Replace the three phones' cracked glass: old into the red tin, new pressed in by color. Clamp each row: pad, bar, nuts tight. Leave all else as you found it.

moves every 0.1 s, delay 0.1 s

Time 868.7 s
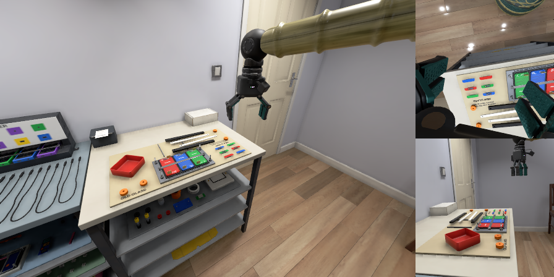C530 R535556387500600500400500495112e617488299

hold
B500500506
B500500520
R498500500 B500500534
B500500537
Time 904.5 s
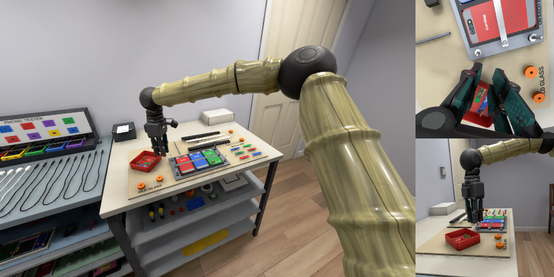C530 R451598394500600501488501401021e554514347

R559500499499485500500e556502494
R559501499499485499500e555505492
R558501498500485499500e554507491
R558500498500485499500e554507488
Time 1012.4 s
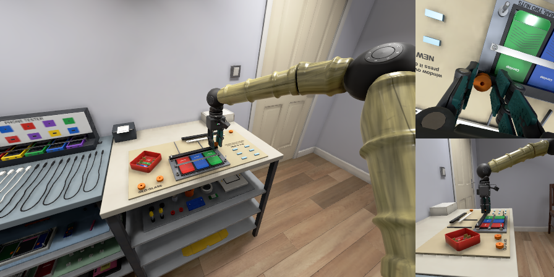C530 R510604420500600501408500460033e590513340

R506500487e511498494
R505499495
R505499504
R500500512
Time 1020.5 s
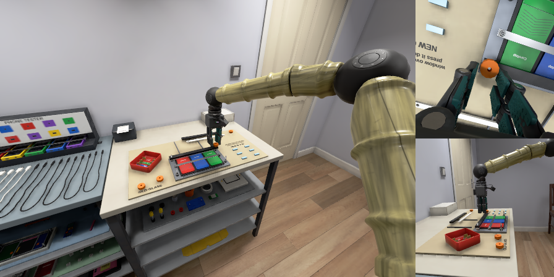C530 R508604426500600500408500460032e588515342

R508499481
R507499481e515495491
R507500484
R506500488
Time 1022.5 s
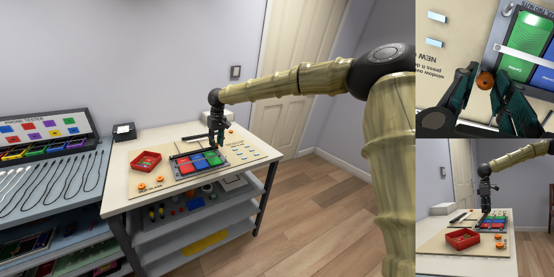C530 R510604421500600501408500460032e592513339

R499500500500490500505e504506502
R500500500500477500500
R500500500500465500500e510514505
R500499499500455500500
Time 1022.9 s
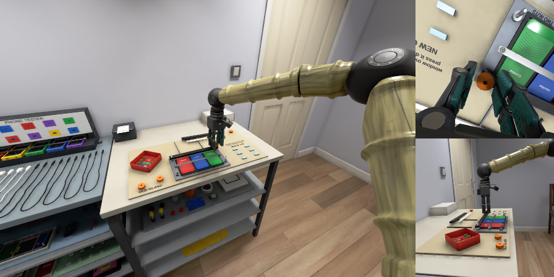C530 R510604421500600500420500440037e593515340

R499500499500450500500e511517507
R500500500500450500500
R500500500500450500500e510518506
R499499500500450500500
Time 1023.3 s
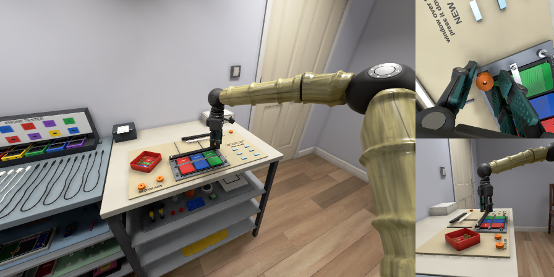C530 R510605421500600500482500402037e598522343

R500500500500450500500e508516505
R500500500500450500500
R500500500500449500500e507516505
R499499500500449500500
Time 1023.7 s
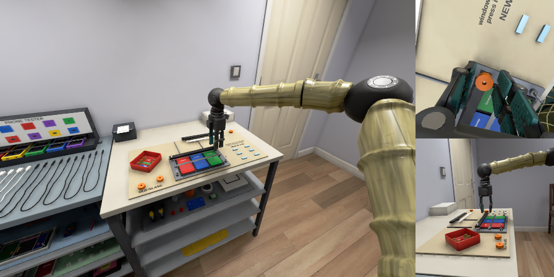C530 R510604421500600500555500416037e601528345

R500500500500450500500e506514504
R499500500500450500500
R500500500500450500500e505514504
R499500499500452500500
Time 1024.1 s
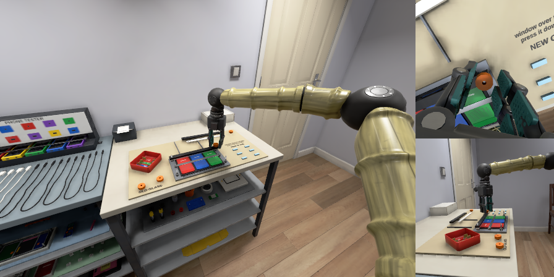C530 R510604421500600500597500477037e603535347

R500500500501460500500e504511503
R500500500501471500500
R500500500500485500500
hold
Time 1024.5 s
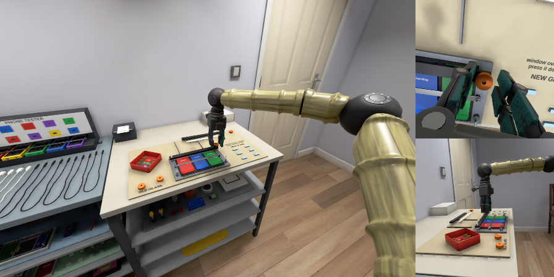C530 R510604421500600501595500530037e605539348

hold
R500500499500500500500
R500500498500500500495
R502500492
R504500486
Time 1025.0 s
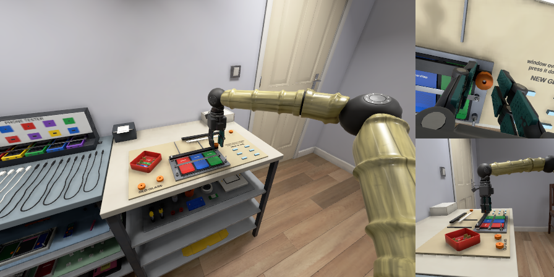C530 R510605421500600501595500531035e605539348

R506499488
R505499495
R500500506
R496500514e490505507
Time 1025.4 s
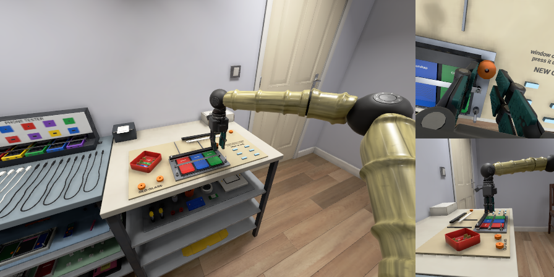C530 R512605417500600501595500531033e609538346

R494500519e486506509
R494500520
R494500517
R495500513
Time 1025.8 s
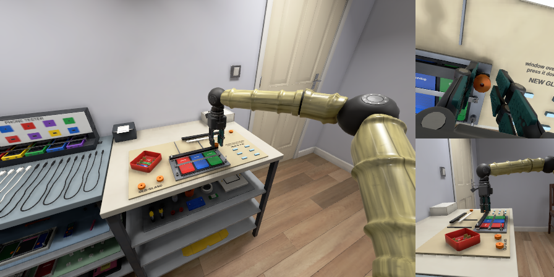C530 R510604423500600500595500531033e604540349

R494500505
R495500496
R499499488
R504499483
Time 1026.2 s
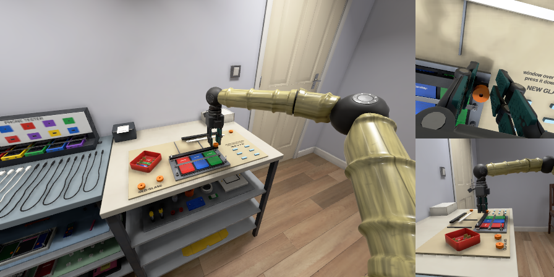C530 R508605426500600500595500531032e601540350

R505499480e515500493
R505499480e515502494
R506500483e512499494
R504500487e509498495
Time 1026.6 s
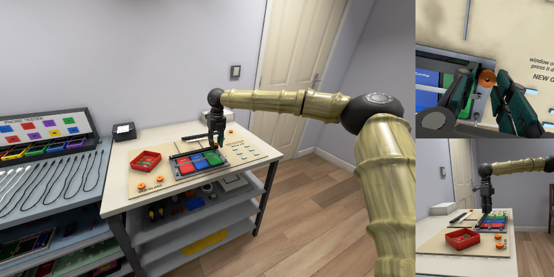C530 R510604418500600501595500531032e607539347

R501500500
R499500511
R497500514
R497499512
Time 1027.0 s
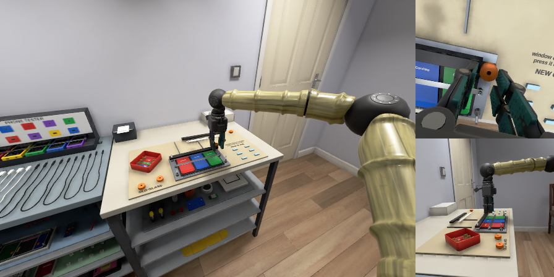C530 R511605418500600501595500531032e607539347

R497500506
R499500502
hold
hold
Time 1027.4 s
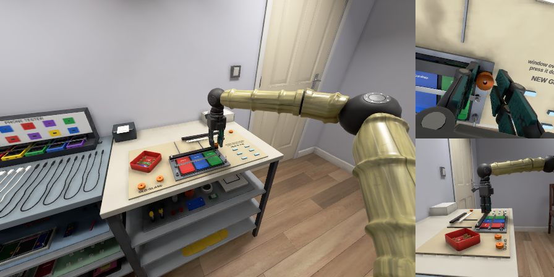C530 R510605421500600500595500531032e605539348

R500500500500511500486
R500500500500524500500e499496499
R500499499500537500500
R500499500500548500500e496489497
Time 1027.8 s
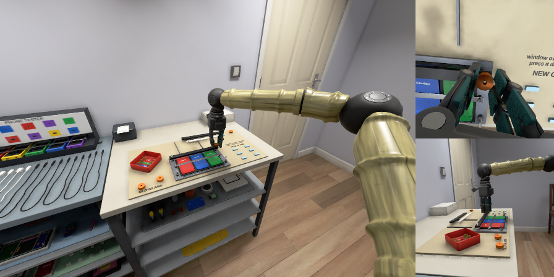C530 R510605421500600500599500514025e605538348

R500499499500552500500
R500499500500553500500e495487496
R500499500500553500490
R500499500500553500500e493486497
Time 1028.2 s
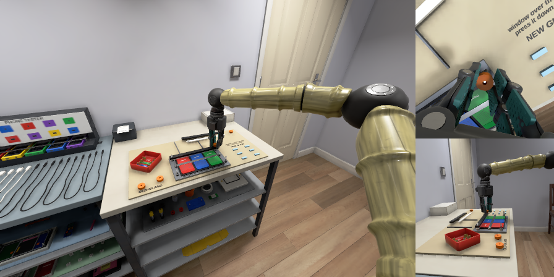C530 R510604421500600500582500443025e603533346

R500499500500553499500
R500499500500553500500e492485496
R500499500500554500500
R500499500500554500500e490484495
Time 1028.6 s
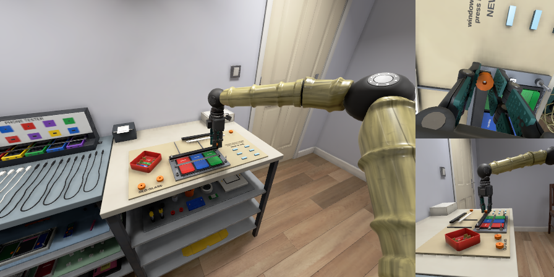C530 R510605421500600501516501401025e600526344

R500499500500553499500
R500499500500553500500e488483495
R500499500500553500500
R500499500500553500500e486482494
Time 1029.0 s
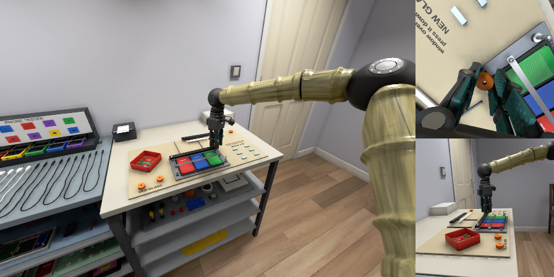C530 R510604421500600501439500420025e596519341

R500499500499553500500
R500499500499553500500e484481493
R500499500500553500500
R500499500500553500500e481480492
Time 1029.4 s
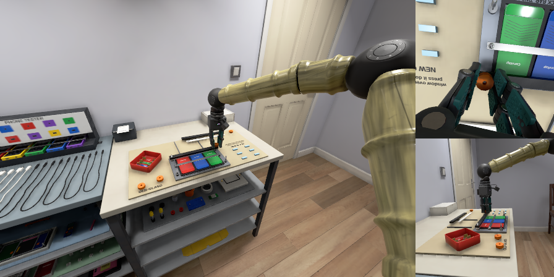C530 R510605421500600500401500488025e590511338

R500499500500553499500e480482492
R500499500500551499500
R500499500500539499500
R500499500500525499500e488491496
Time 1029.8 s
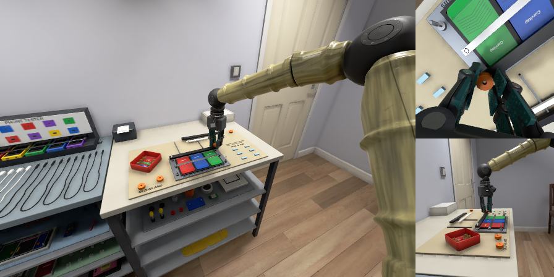C530 R510604421499600500422499562025e581502335

R501499500500519499500
R500500500500498500500
hold
hold
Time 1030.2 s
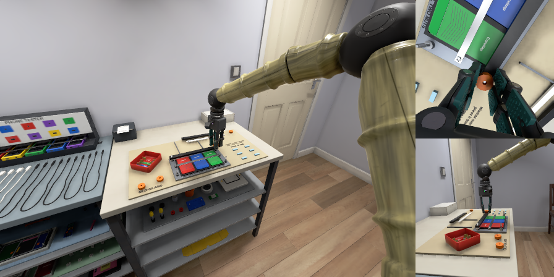C530 R510605421500600501437499578025e578500334

hold
R500500500500500500500
R500500500500500500510
R500500500500500500509
